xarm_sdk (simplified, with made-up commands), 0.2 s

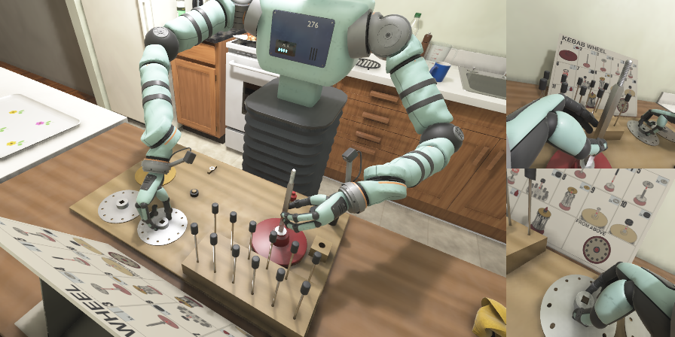R 629 -75 28, 3 37 -93, 100 -8 0, 15, tips 14 20 105, 13 58 105, 5 37 62. L 526 194 125, 9 -88 -47, -100 -10 -2, 20, tips 13 -22 105, 17 -54 106, 3 -55 106. Base. Camera 914 287 541, -71 -34 -62, -48 87 7
right.set_servo_cartesian([629.4, -74.9, 27.6, 180.0, -22.0, 85.3])
right.set_gripper_position(154)
right.move_thumb(13.6, 20.3, 104.8)
right.move_index(13.0, 58.5, 105.3)
right.move_middle(5.1, 36.6, 62.4)
left.set_servo_cartesian([526.3, 193.6, 124.6, -178.0, -62.2, -86.1])
left.set_gripper_position(206)
left.move_thumb(12.7, -22.2, 104.8)
left.move_index(17.4, -54.2, 105.5)
left.move_middle(3.0, -54.5, 105.5)
base.move(0.0, 0.0, 0.0)

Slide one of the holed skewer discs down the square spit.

right.set_servo_cartesian([629.6, -74.7, 27.0, 179.9, -22.0, 85.4])
right.set_gripper_position(0)
right.move_thumb(12.8, 23.3, 104.7)
right.move_index(12.5, 57.4, 105.2)
right.move_middle(5.0, 36.7, 62.1)
left.set_servo_cartesian([515.2, 213.3, 133.5, -177.0, -59.5, -90.0])
left.set_gripper_position(313)
left.move_thumb(12.7, -18.0, 104.7)
left.move_index(17.4, -60.2, 105.5)
left.move_middle(3.0, -60.3, 105.5)
base.move(0.0, -0.1, 0.0)
